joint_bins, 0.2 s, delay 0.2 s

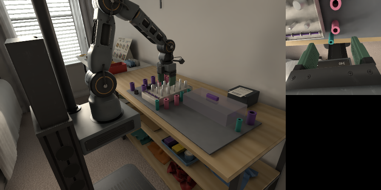R joints 6 9 124 0 47 -7, 413 -37 173, 0 0 -100, 2 -100 0, 73. Torso joints 480. Base. Camera -175 -673 510, 50 75 -43, 81 -59 -8

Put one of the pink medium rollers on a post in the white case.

129 134 132 128 118 127 111 128 128 128 128
